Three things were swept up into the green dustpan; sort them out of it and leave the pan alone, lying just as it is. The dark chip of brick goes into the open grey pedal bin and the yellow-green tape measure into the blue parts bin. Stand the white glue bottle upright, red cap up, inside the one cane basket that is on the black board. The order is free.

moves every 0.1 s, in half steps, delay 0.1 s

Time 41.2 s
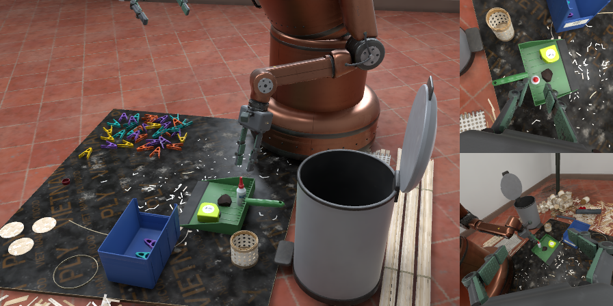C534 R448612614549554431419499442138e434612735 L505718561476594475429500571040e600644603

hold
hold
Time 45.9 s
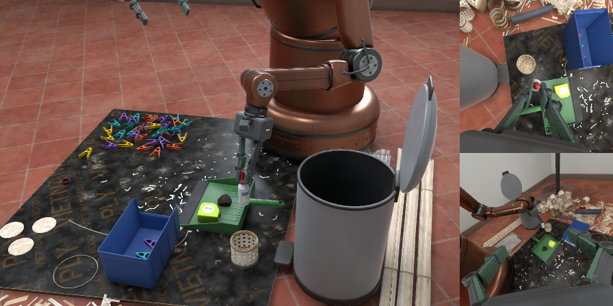C534 R448612614548554431419499442138e434612736 L504699513481595474421501561017e588645573

L494550403500494500500e494490464
L496558432
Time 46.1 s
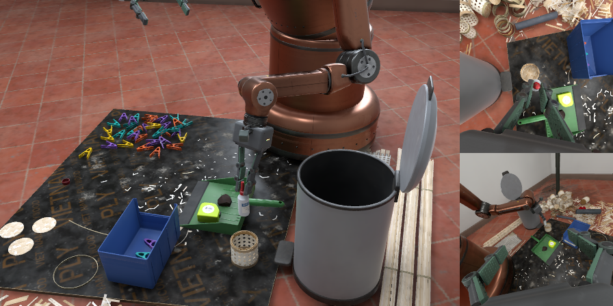C534 R448612614548554431418499442138e434612736 L503702504482595474420501559017e585644568

L496558460498496500500
L497544482
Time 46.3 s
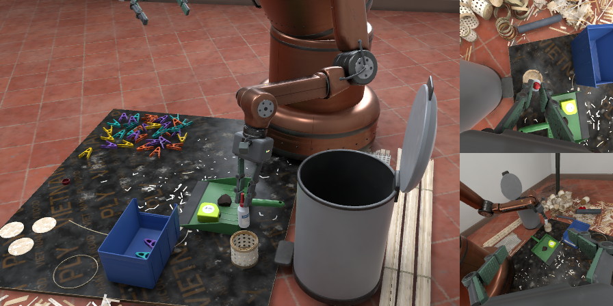C534 R448612614548554431419499442138e434612736 L503706498482595473419501558017e582644566

L498526494
hold
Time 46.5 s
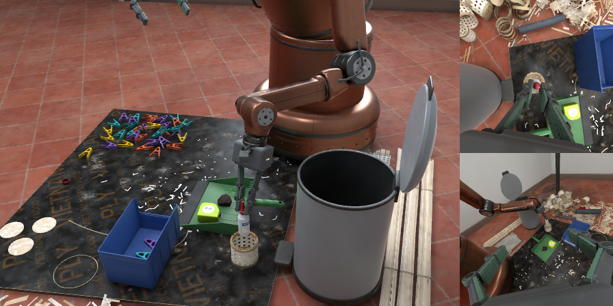C534 R448612614548554431419499442138e434612735 L503710496482594472418501558017e582644566

hold
hold
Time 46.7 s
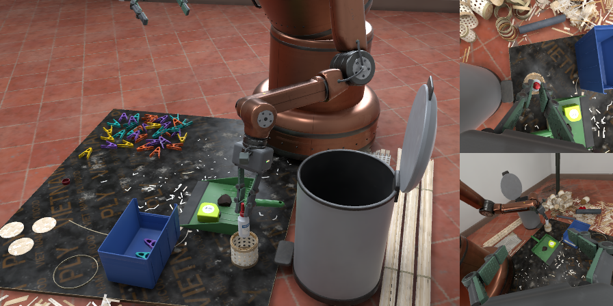C534 R448612614549554431419499442138e434612735 L503710496482594472418502558017e582644566

hold
hold
L496508500
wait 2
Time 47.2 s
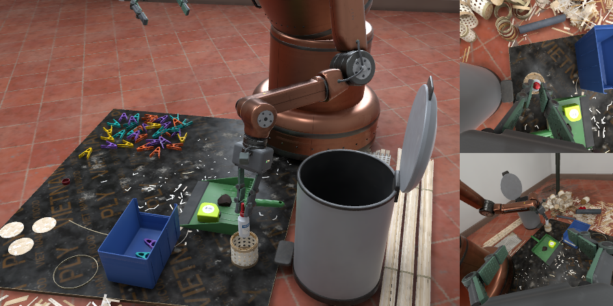C534 R448612614549554431419499442138e434612735 L503710497482594472418501558017e582644566

L498506498
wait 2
L498528498
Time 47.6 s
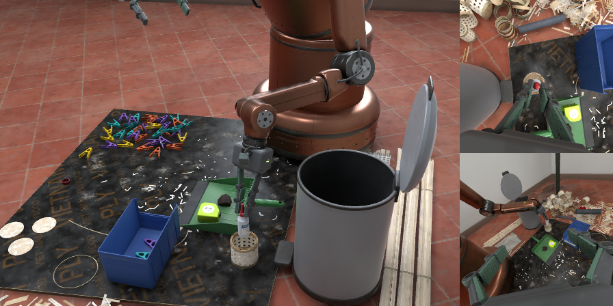C534 R448612614549554431419499442138e434612735 L503710496482594472418501558017e582644566

L498554498
L498574498e517504519
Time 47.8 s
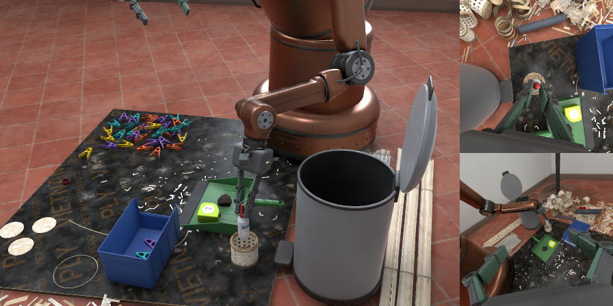C534 R448612614548554431419499442138e434612735 L503713496482595472418502558017e581644566

L498578498e515506519
L498574498500500502500e513504519
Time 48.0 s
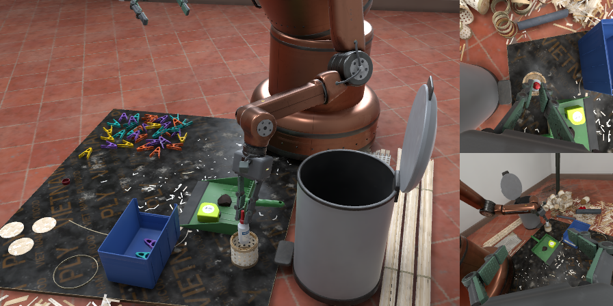C534 R448612614548554431419499442138e434612735 L503720496482595473418501558017e579645567

L498568498e515502517
L498560498e517502515
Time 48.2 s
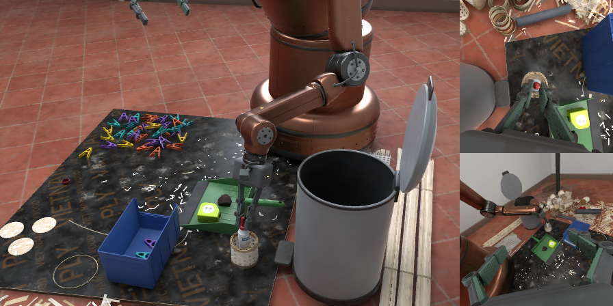C534 R448612614548554431419499442138e434612735 L503725496482594473418501558017e578645567

L498552500e519502513
L498544500e521502511
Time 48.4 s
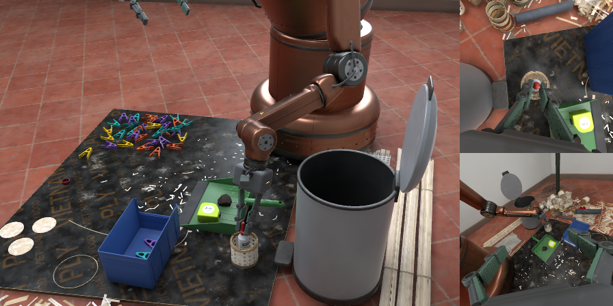C534 R448612614548554431419499442138e434612735 L503729496482594473418501558017e576645567

L498534500e525500512
Le529500510
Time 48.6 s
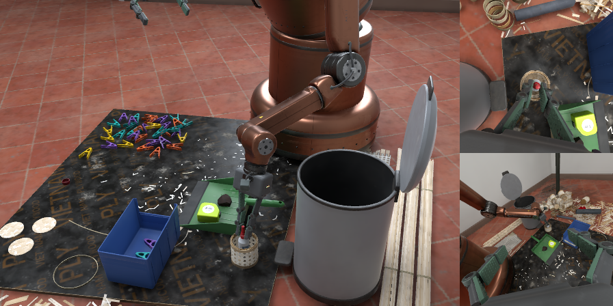C534 R448612614548554431419499442138e434612735 L503732496482594473418501558017e575645567

L498516498
hold
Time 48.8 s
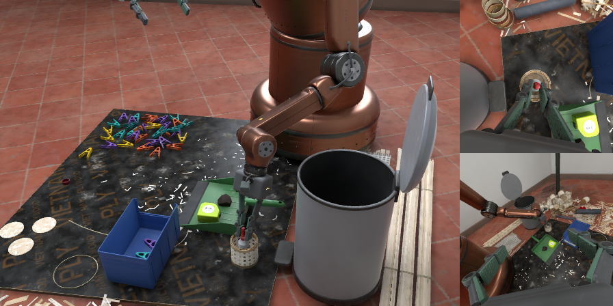C534 R448612614548554431419499442138e434612735 L503733496481594472418501558017e575645567

L498508498
hold
hold
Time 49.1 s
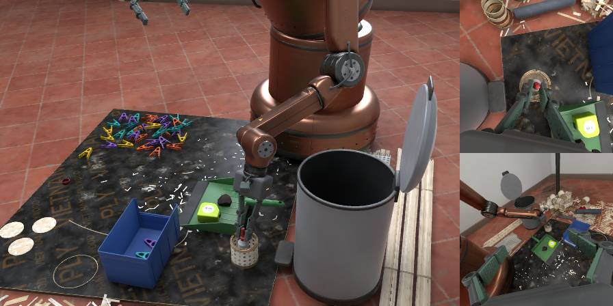C534 R448612614549554431419499442138e434612735 L503733496481594472418501558017e575645567

L500506500502500500514
hold
hold
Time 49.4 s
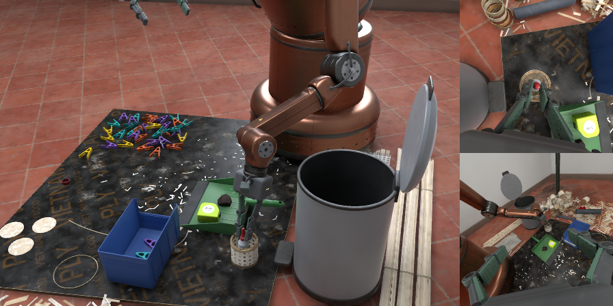C534 R448612614549554431419499442138e434612735 L503733496481594473418501558020e575645567

L498508498
hold
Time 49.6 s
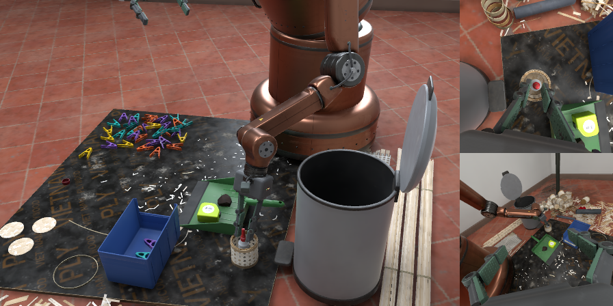C534 R448612614549554431419499442138e434612735 L503733496481594473418500558031e575645567

hold
L498490500500500500512
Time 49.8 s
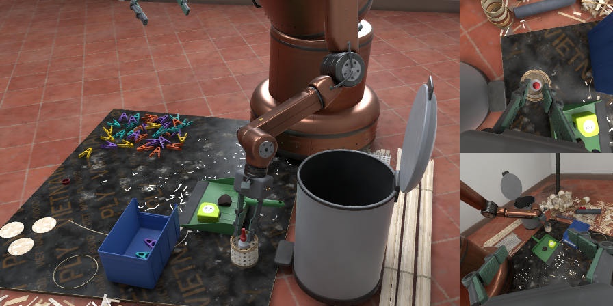C534 R448612614549554431419499442138e434612735 L503733496481594473418500558031e575645567

L500460504
L495432522498496500524e560502532
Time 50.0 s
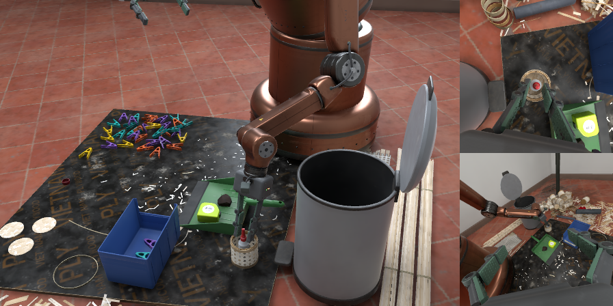C534 R448612614549554431419499442138e434612735 L503732496481594473418500558034e576645567

L483422549496490500500e553508555
L467434580496484502522e535516578
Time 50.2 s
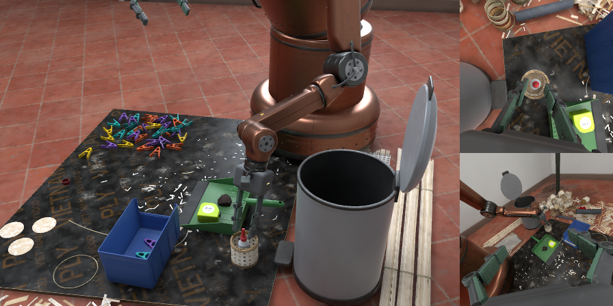C534 R448612614549554431419499442138e434612735 L502725498481594472418501557050e579646570

L458454602494480502500e520520595
L449480615494478504517e503520608
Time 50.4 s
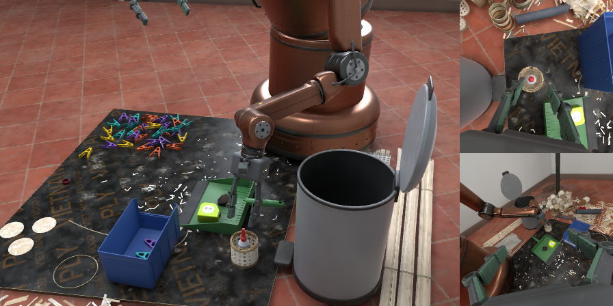C534 R448612614549554431419499442138e434612735 L500719505482594470415501553067e578647576

L445500621494476504500e493518616
L443514621494474504521e483512615
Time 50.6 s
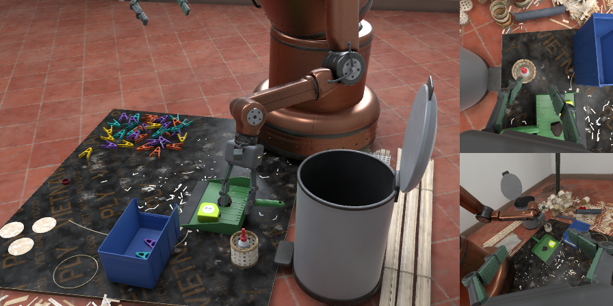C534 R448612614549554431419499442138e434612735 L496717515483593467412501548074e576649585

L441526621492474504500e479508613
L439538618492476504500e475502609
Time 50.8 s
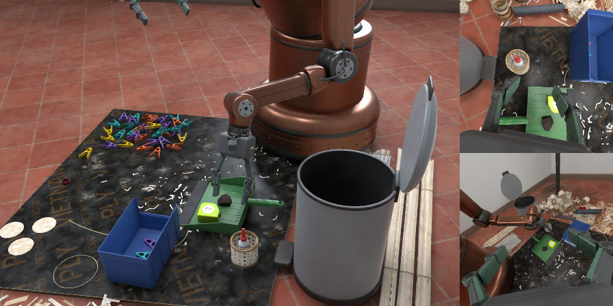C534 R448612614549554431419499442138e434612735 L491718525485592464409501541091e572650593

L439550614492476504500
L442562603494478504500
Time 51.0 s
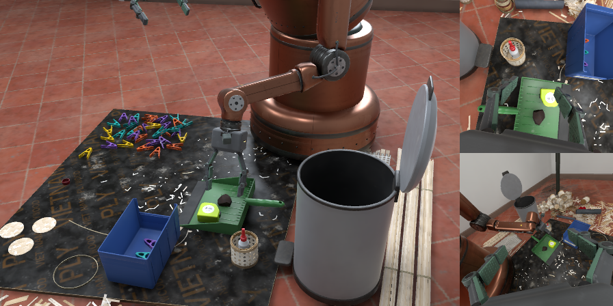C534 R448612614549554431419499442138e434612735 L486720535487591461406501534092e567650600

L449574587494482504500
L456578561496486504500
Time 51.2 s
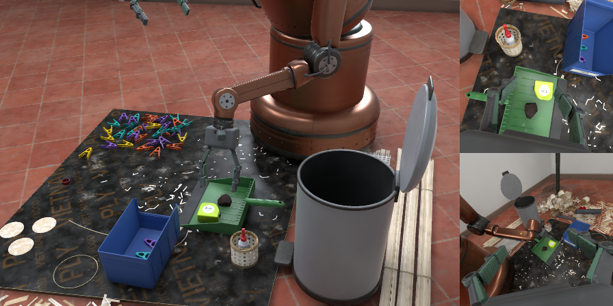C534 R448612614548554431419499442138e434612735 L481725544489590458404501527092e562650605

L470576536498490502500
L479560517498494502500
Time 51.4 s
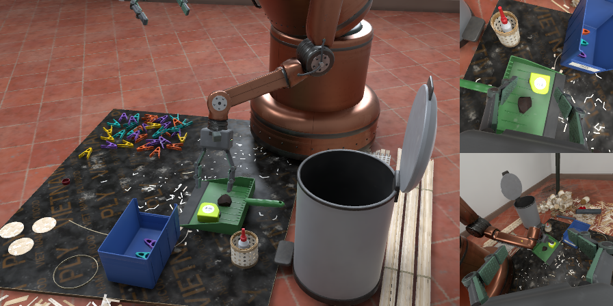C534 R448612614548554431419499442138e434612735 L478732549490589456403501523092e558650605

L492540506
hold
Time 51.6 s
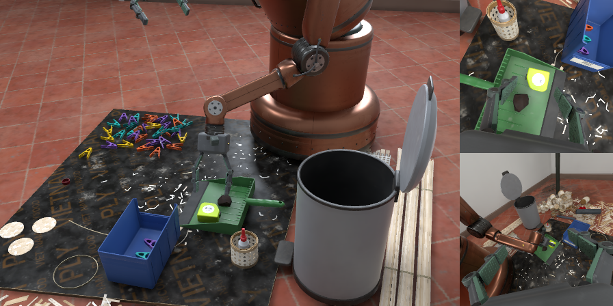C534 R448612614548554431419499442138e434612736 L476736550491589455402501521092e556650605

hold
hold
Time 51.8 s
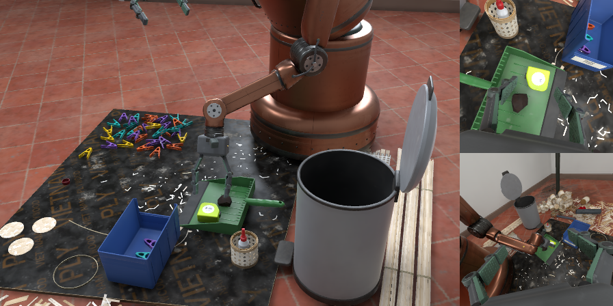C534 R448612615548554431419499442138e434612735 L476737550491589455402500521092e556650605

L494530492
L493550484
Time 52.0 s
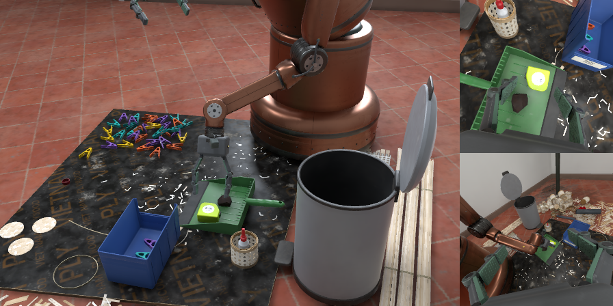C534 R448612615548554431419499442138e434612735 L476737550491589455402500521092e556650604

L491564479
L491564483
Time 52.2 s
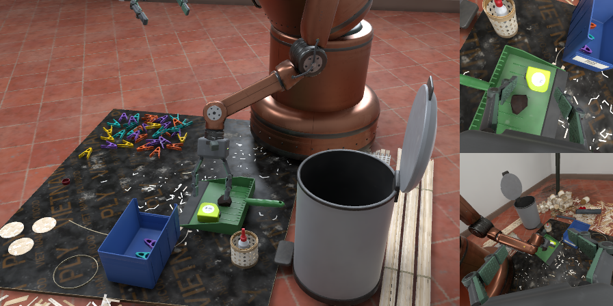C534 R448612614548554431419499442138e434612735 L476741548491589455402500521092e553649602

L491556487
L493546490
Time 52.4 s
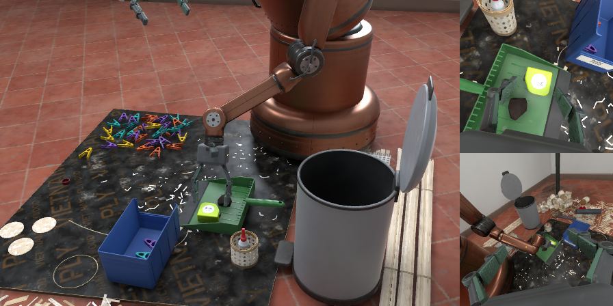C534 R448612614548554431419499442138e434612735 L476746546491589455402500521092e550649599

L494532494502500502500
hold
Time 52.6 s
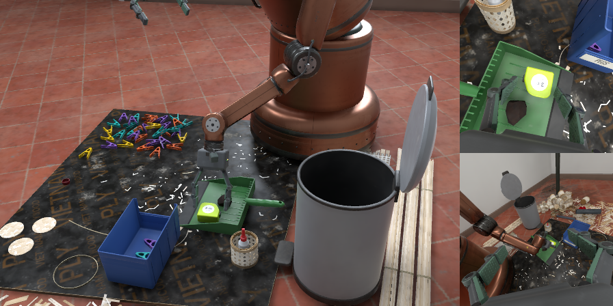C534 R448612614548554431419499442138e434612735 L475749545491589455402500521092e549649598

hold
hold
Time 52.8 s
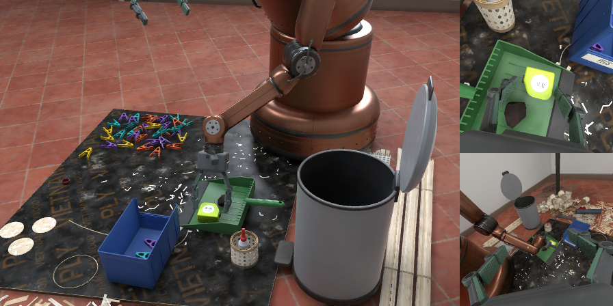C534 R448612614548554431419499442138e434612735 L475750545490589455402500521092e549649598

hold
L496510502500500500471
hold
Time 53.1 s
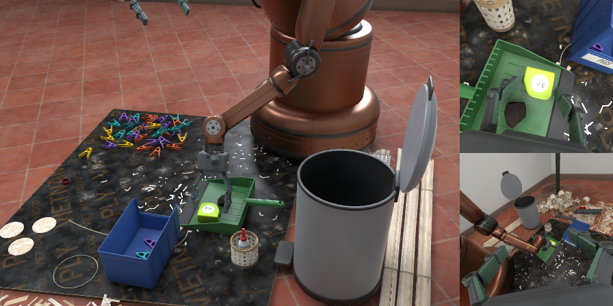C534 R448612614549554431419499442138e434612735 L475750545490589456402499521092e549649598

hold
L494508502
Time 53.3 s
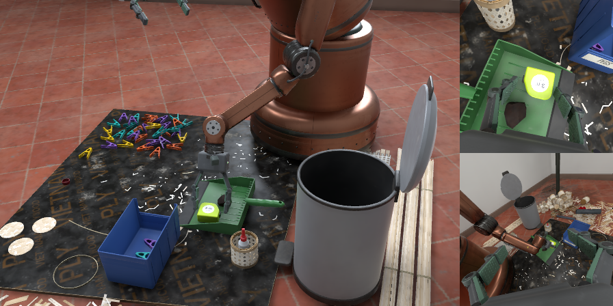C534 R448612614549554431419499442138e434612735 L476750545490589455402499520084e549649598

hold
hold
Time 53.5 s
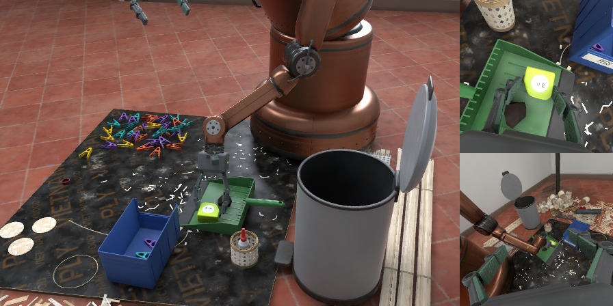C534 R448612614549554431419499442138e434612735 L476750545490589455402499520073e549649598

hold
hold
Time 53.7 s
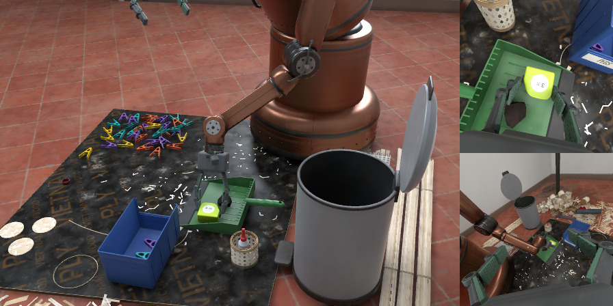C534 R448612614549554431419499442138e434612735 L475750545490589455402499520073e549649598

hold
hold
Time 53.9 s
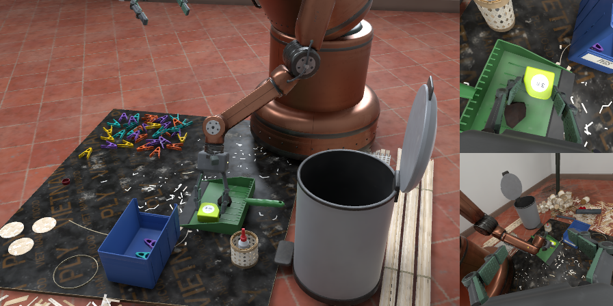C534 R448612614549554431419499442138e434612735 L475750545490589455402499520073e549649598

L496478504500504500500
L494446506498510500500e570508542
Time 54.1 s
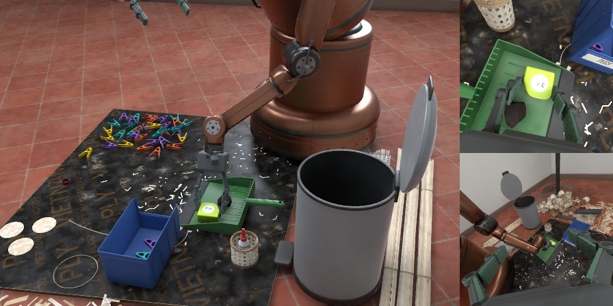C534 R448612614549554431419499442138e434612735 L475749545490589455402499521073e550649598

L484414501498520500500
L474398492496530498500
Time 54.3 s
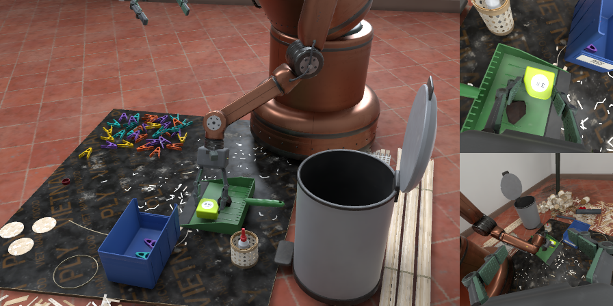C534 R448612615549554431419499442138e434612735 L475741546488589456403499525073e554650601

L463394482494538498500
L455400475494542498500
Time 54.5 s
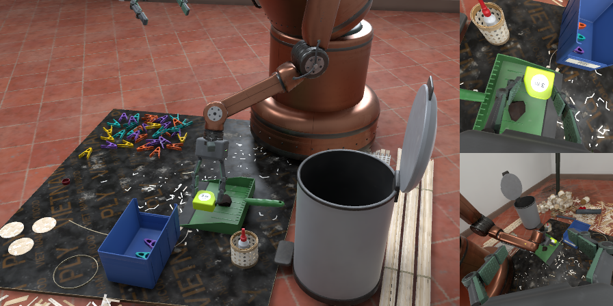C534 R448612614549554431419499442138e434612735 L472732544484588456406500535073e558650600

L448408471494542500500
L446418467494542500500
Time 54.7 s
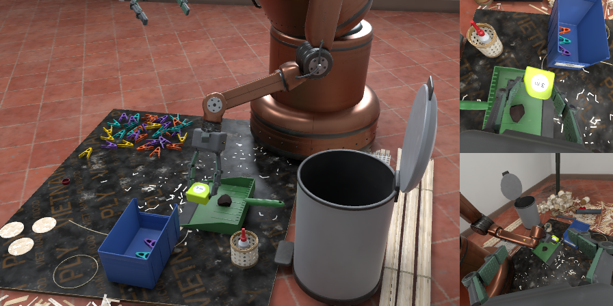C534 R448612614549554431419499442138e434612735 L468723542479588457412502547073e560650597

L440426464494544500500e527502458
L434434460494544500500e517500449
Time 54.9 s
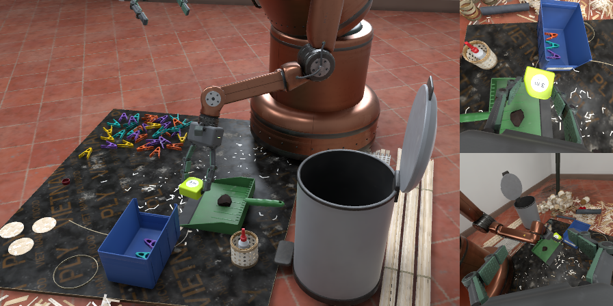C534 R448612614549554431419499442138e434612735 L464716539474587458418503557073e560650593

L427444453494544500500e506496438
L421454449494544500500e496492428
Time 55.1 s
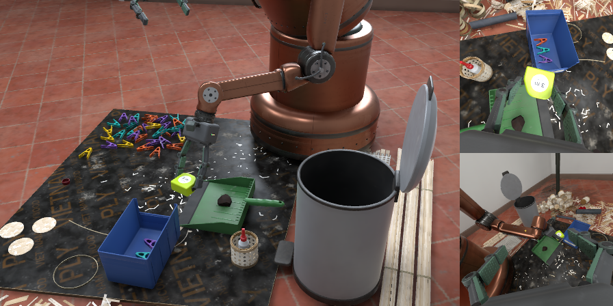C534 R448612614549554431419499442138e434612735 L458711535469586460426504567073e559650587

L415470445494544500500e487486421
L409488440494544500500e477482418
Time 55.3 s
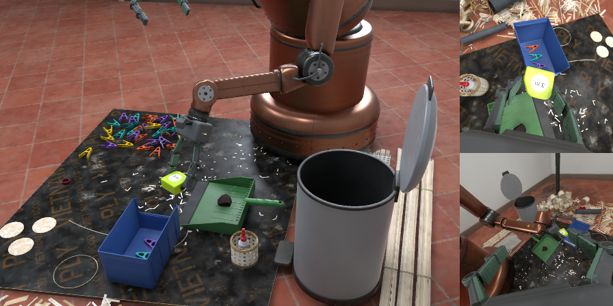C534 R448612614548554431419499442138e434612735 L452707531464586463435505576073e556649580

L409514440494540500500
L417534445496536500500e473474422
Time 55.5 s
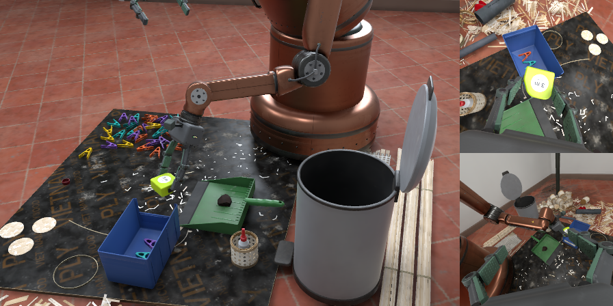C534 R448612614548554431418499442138e434612736 L444707525460585466445507583073e551646573

L437548456498526500500e486476429
L456548469498520500500e501482446
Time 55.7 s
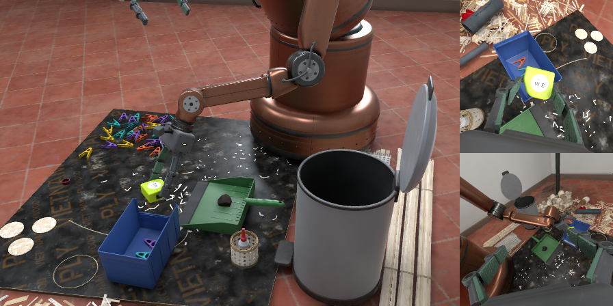C534 R448612614548554431418499442138e434612736 L438710521457585469453508588073e546644566

L473538484
L486526493
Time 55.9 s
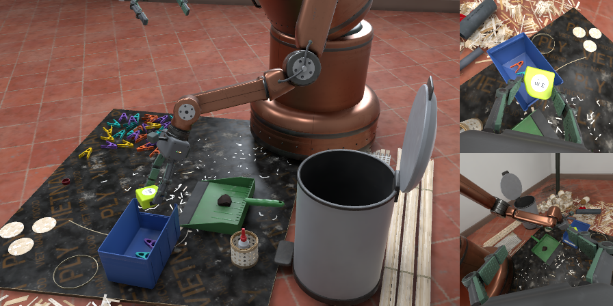C534 R448612614548554431418499442138e434612736 L436713519456585471457509590073e543642563

hold
hold
